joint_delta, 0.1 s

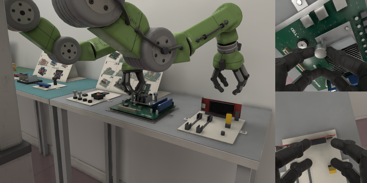R joints 18 -15 60 67 150 106 -131, 569 -336 1020, 42 -7 -90, -17 -99 0, 30, tips 18 -23 147, 18 23 147, -18 23 147, -18 -23 147. L joints -14 8 29 69 137 142 -68, 504 44 954, -10 -18 -98, 87 -49 0, 12, tips 20 13 146, 18 -15 146, -18 -3 145, -18 6 145. Torso joints 836. Base. Camera -232 -488 1192, 79 56 -25, 58 -82 1

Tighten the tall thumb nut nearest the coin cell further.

R500500500500500500500501t500499500i500501500m500500500r500500500 L503499492515508493553499t500501500i500499500m500499500r500501500 B500500500
